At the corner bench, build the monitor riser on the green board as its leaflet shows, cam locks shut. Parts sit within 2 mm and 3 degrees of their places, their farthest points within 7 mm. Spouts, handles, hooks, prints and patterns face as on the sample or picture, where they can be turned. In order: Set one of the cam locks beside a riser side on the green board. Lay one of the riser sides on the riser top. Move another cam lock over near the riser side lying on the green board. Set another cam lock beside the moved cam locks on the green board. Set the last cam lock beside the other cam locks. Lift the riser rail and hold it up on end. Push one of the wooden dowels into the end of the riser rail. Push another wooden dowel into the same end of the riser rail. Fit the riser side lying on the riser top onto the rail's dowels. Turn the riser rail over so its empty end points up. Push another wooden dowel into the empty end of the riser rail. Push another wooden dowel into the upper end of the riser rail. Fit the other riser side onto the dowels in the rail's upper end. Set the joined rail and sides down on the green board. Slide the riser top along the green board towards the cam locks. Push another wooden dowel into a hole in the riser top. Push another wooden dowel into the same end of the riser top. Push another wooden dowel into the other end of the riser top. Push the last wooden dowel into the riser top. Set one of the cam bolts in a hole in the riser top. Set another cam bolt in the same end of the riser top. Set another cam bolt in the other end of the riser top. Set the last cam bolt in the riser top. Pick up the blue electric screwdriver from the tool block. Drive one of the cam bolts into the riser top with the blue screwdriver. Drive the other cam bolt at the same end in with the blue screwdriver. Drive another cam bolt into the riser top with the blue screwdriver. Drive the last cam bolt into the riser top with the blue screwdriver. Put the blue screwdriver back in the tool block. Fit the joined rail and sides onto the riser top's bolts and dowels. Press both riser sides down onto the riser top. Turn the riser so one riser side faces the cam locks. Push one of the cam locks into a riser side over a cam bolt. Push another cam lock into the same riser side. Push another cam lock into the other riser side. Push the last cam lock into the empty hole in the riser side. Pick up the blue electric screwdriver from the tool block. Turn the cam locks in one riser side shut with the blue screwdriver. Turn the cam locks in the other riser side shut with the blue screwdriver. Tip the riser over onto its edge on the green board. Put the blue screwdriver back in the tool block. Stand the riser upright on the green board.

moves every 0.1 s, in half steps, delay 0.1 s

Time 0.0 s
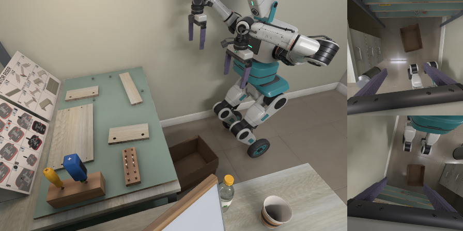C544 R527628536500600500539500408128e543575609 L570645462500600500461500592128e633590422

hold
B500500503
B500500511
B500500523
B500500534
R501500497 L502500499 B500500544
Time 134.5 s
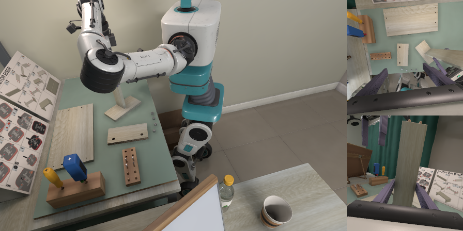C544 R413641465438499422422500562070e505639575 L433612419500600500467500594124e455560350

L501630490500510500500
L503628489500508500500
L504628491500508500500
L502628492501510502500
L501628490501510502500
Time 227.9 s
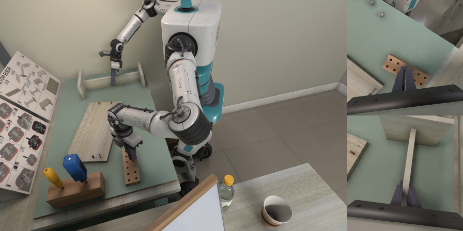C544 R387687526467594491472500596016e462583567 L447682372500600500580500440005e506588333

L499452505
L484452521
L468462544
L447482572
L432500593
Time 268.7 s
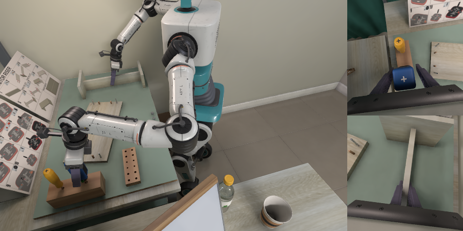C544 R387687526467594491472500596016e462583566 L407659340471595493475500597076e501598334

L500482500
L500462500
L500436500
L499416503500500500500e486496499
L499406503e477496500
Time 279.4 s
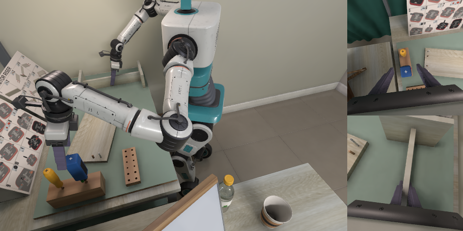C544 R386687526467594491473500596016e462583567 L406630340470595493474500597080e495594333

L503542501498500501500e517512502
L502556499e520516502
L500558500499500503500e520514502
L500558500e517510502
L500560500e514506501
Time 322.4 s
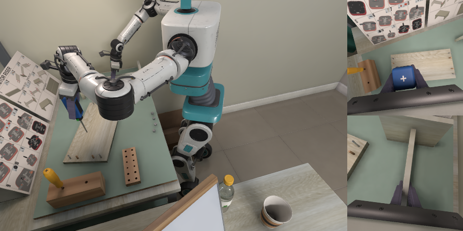C544 R386687526466594490472500596016e462583567 L391637395470595498492500600042e461575343

L532488377500488500500
L531490375498488501500
L533490374497488499500e576548483
L532490377497488499500
L530492385498488501500
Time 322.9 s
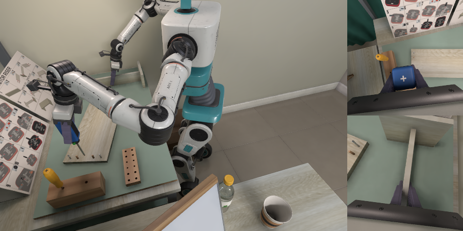C544 R386687526466594490472500596016e462583567 L401634357470595494480499598042e488591333

L529496395500488500500
L520508423499492498500
L510522454497496499500
L504532479
L501536495e514512501
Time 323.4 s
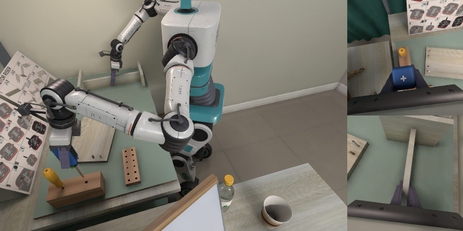C544 R386687526466594490473500596016e462583567 L406637340470595492474500597042e496595333

L500534500e510512501
L501528502
L501518502
L498508501
hold
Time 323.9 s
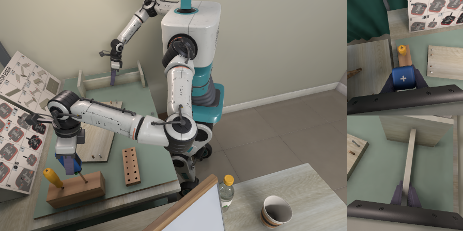C544 R386687526466594490473500596016e462583567 L406645339470595492474500597042e499597333

L500500500
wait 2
R500494500 L500506500
R500486500e505502509 L500516500
R500468500e509500516 L502528499
R498454501 L503538501
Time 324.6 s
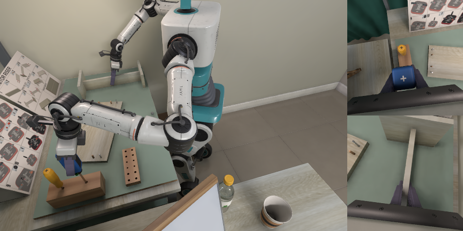C544 R387687526467594490472500596016e462583568 L406647339471595492474500597042e499597333

R497446499 L503544501
R501446497 L502542499
R503448501500498500500 L502530499
R504452500500492500500 L502520499500498500534e501508502
R511460498500482500500 L500508500e501510502
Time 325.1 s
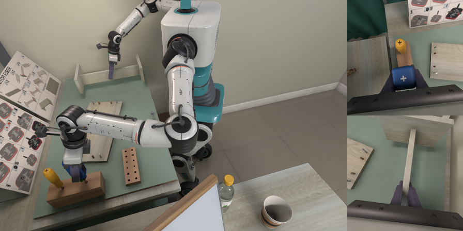C544 R387674526467594490472500596016e465578571 L406658339471595492474500597042e501597333

R520472498500470500500 L500502500500500500500e500502500
R527482498500462500500
R530486499500456500500 L500494500
R530490496500456500500 L500476500
R527490496501460502500 L502456499
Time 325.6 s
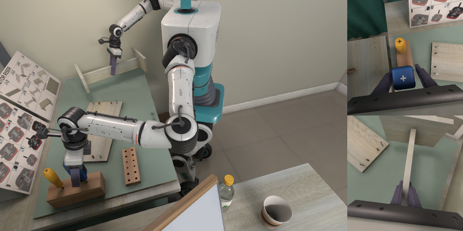C544 R392668526473594480443501582016e470577577 L406659339471595492474500597076e500598333

R521492497499472503500 L503432501
R512492500498484501500 L500412500
R505494501500492500500 L498404501e478492499
L499408505500502500500e468490500
L496426528499506498500
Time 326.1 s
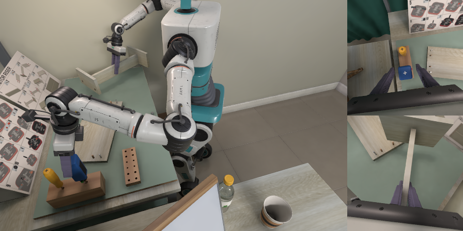C544 R397667525477594473425500566016e473579581 L406639340470595492474500597076e497596333

L491448556497510495500
R500496500 L484474588495516491500
L478496613495522491500
L476506625497526490500
L478508629497526490460
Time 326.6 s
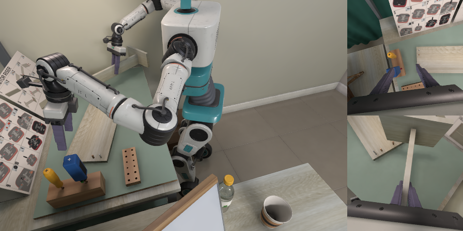C544 R397667525477594474425500566016e473579580 L402627358474596492486504599076e484587334

L478506629497526490460
L477506627499526491460e413446542
L475506628499526491500e410442555
L475504628499526491460
L477506627499526491465
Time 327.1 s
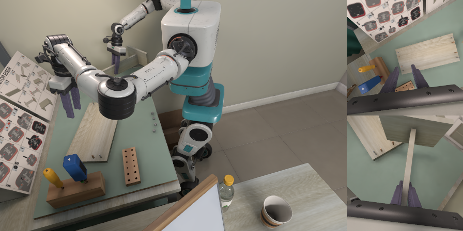C544 R397667525477594474425500566016e472579580 L396629394482598494512508599035e459572344

L474506626500526493500
L474504626500526493500
L475504628500526493500e432476598
L477506627500526493500e439482605
L477504627502526492500e446492610
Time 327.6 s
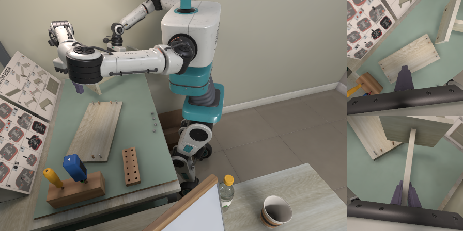C544 R397667525477594474425500566016e472579580 L389630430490599496537507593000e436564369

L475504628502526492500e455502617
L475504628503526494500e464508621
L477506623503526494500e475512624
L478504613502524496500
L482502585503516498500
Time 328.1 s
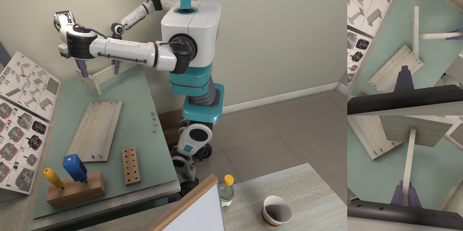C544 R397667525477594474425500566016e473579580 L382632465499600499559502581000e424564403

L488500551502510499500
L492498521
L496498505501502502500
hold
hold
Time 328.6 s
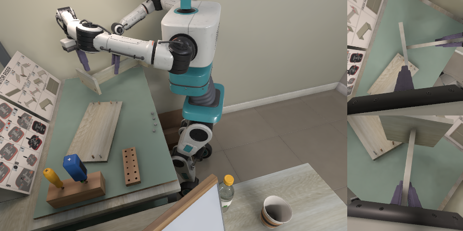C544 R397667525477594474425500566016e473579580 L379633478500600500566500575000e424567418

hold
hold
L499498498
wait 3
B500500503
B500500511
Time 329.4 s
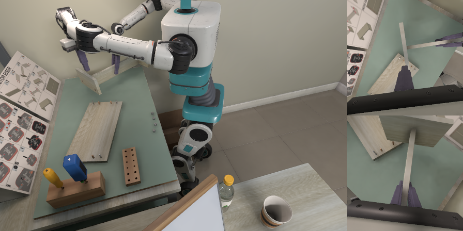C544 R397667525477594474425500566016e472579580 L379632478500600500566500575000e424567417

B500500522
R501496497 L500500496 B500500534
B500500545
R501494497 B500500554
R501494497 L502498499 B500500561
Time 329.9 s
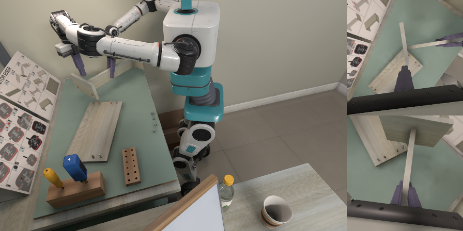C544 R392667512480594471418500558016e461579574 L378633463500600500558500581000e429567407

L503498498 B500500568
B500500572
L501500497 B500500575
R500496500 B500500576
B500500575
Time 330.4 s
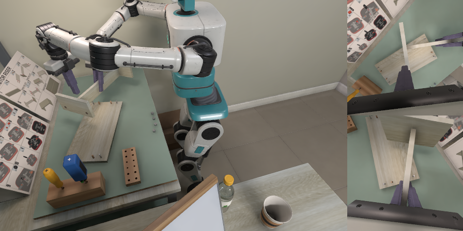C544 R384667470489594467405500531016e429579547 L386632420500600500532500595000e453567379

B500500572
B500500567
B500500561
B500500553
L501498502 B500500544
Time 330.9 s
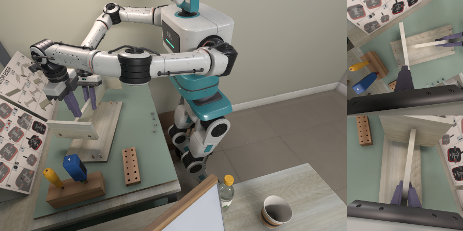C544 R387667436498594466400500508016e414579525 L401633387500600500508500600000e473567365

R499494503 L499498503 B500500533
B500500522
R500494504 L499500503 B500500510
R500496504 L499500503
hold
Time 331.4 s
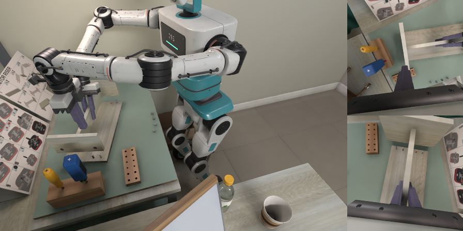C544 R391667420501594465400500496016e408579513 L410632374500600500497500600000e484567360

hold
hold
R501498502 L500502500
R501504502 L501506502
R499512503 L499514503
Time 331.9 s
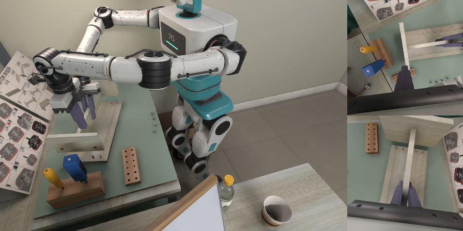C544 R391667421501594465400500497016e408579513 L410633374500600500497500600000e484567361

R499518503 L499518503
R501520502 L499520503
R501518502501502502500 L499520503
R501512502 L501514502
R501506502 L501508502
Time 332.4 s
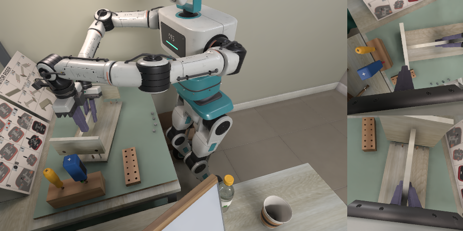C544 R391674422500594466400500498016e408582512 L409638375500600500497500600000e483570361

R500500500
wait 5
R501494502 L501500502
hold
hold
hold
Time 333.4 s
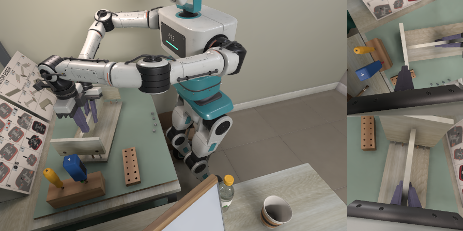C544 R391674422500594466400500498016e408582512 L409639375500600500497500600000e483570361

R498498501
R498502501499500498500
R498506501497498499500
R498508501
R498508501
R500510500
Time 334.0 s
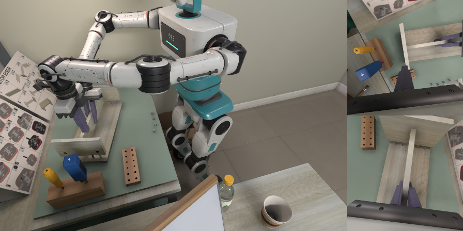C544 R390676422501593464400500496016e408584513 L409639375500600500497500600000e483570360

R502512499
R501514502 L498500501
R498508501
R498506501
hold
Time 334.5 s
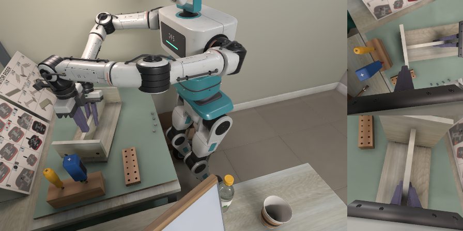C544 R390679422501593464400500497016e408586512 L409639376500600500497500600000e483570361

hold
R498504501500498500518
R498502501
R498500501 L500500500
R498498501
R501498502
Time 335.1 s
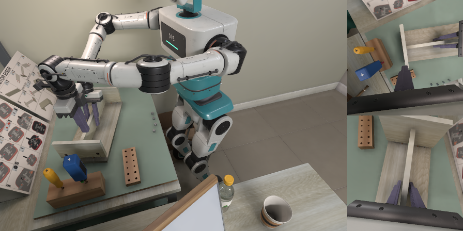C544 R390679421501593464400500497034e408586512 L409639376500600500497500600000e483570361

R501492502
R501472502
R501450502
R502430503503500501500 L496502500
R502420511503498501500 L489508502500500504500
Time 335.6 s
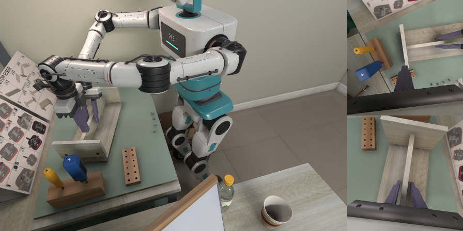C544 R390671422501593464400500497034e408580514 L409639375500600500497500600000e483571361

R500432528506492503500 L470522504499500510500
R500454551512486505500e507464531 L451534503500500516500
R499474573515480505500e508470537 L434546506500502521500
R498486587517476506466 L429552505500500523500
R499492593519474505500 L441550507499500522500
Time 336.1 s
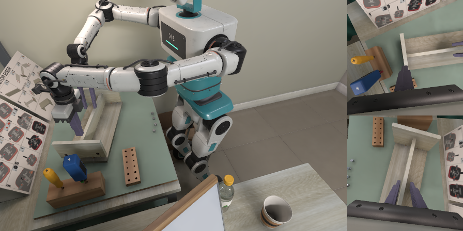C544 R390657433500596472401496487034e410572522 L399646376489599500498500600000e480575363

R499492593519472505500 L458546504499500514500
R501492592519472505500 L478542501500500507500
R500492591521474504500e508496525 L492540502e498514501
R499492589520476502500e514488536 L498538501499500503500
R497496583517476502500 L499540503
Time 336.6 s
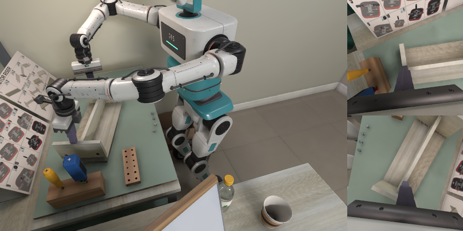C544 R390654461500600491409496459000e414569537 L389658377478597499497500600000e478583366

R497508562514482501500 L499544503
R496520537509490499500 L499546503
R496530516506494499500 L499544503
R495538503
R494540497 L499542503
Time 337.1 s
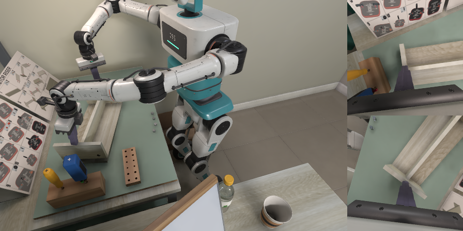C544 R390657473500600500415499448000e415570541 L389660377477597499497500600000e478584366

R495536499
R495536496
R495538496
hold
hold
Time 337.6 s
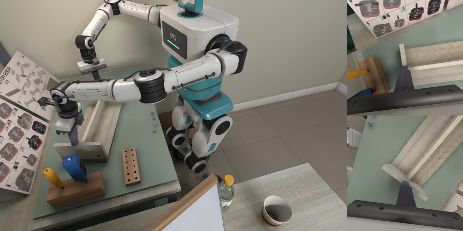C544 R390661473499600500415500447000e414572540 L389660377476597499497500600000e478584366

R496540498
R496546498 L498538501502500499500
R495550496 L498548501
R495554496 L498558501502500499500
L498562501
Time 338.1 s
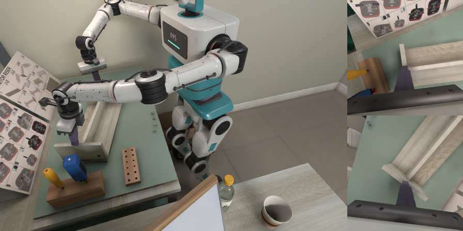C544 R390662473499600500415499447000e414572540 L389661377474597499497500600000e478585366

L498568501
R496552498 L498570501
hold
hold
R496538498 L500556500
R496520498 L500538500
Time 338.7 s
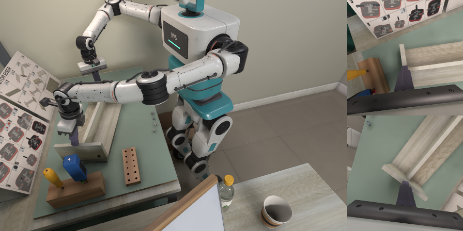C544 R390662473499600500415499447000e414573539 L389661377473596499497500600000e478585365

R496488498e504484502 L500504500501500497500
R496456498 L500468500
R498440497 L500442500
R503450501 L503438501499500503500e506462494
R500476500 L501470502
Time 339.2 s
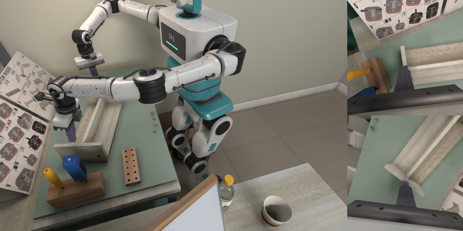C544 R390653473500600500415500447000e415569541 L389653377475597499497500600000e480581364

L499494498
hold
hold
L501502502
hold
